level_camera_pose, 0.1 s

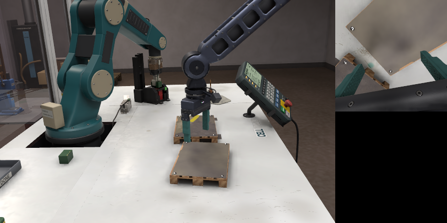R 78 399 998, 1 100 0, -58 0 -82, 110. Camera 482, -1 31 95, 100 5 0
R520600500501600500442500418110

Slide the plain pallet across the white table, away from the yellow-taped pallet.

R511600503500600500446500416110
